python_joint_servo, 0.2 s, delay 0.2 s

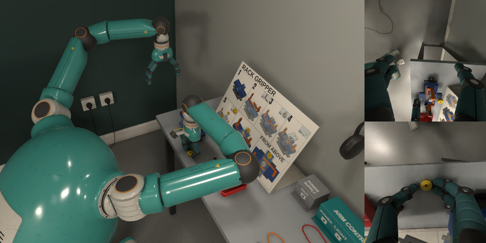R joints 125 66 -75 117 102 -90 8, 458 -120 25, -1 0 -100, 33 94 0, 30, tips 0 -24 145, 12 23 146, -12 23 147. L joints 152 63 -104 75 -61 93 22, 599 196 152, 0 0 -100, 95 -32 0, 123, tips 0 71 146, 12 -70 146, -12 -70 146. Torso joints 271. Base. Camera -137 -699 946, 51 53 -68, 72 -69 0
right.servo_j([2.173, 1.156, -1.304, 2.037, 1.778, -1.570, 0.139])
right.gripper.move(0.030)
right.move_thumb(0.000, -0.024, 0.145)
right.move_index(0.012, 0.023, 0.146)
right.move_middle(-0.012, 0.023, 0.147)
left.servo_j([2.657, 1.094, -1.810, 1.314, -1.065, 1.623, 0.376])
left.gripper.move(0.123)
left.move_thumb(0.000, 0.071, 0.146)
left.move_index(0.012, -0.070, 0.146)
left.move_middle(-0.012, -0.070, 0.146)
torso.move(0.271)
base.move(0.000, 0.000, 0.000)

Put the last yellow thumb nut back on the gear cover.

right.servo_j([2.163, 1.155, -1.307, 2.042, 1.765, -1.561, 0.142])
right.gripper.move(0.023)
right.move_thumb(0.000, -0.020, 0.145)
right.move_index(0.012, 0.020, 0.146)
right.move_middle(-0.012, 0.019, 0.147)
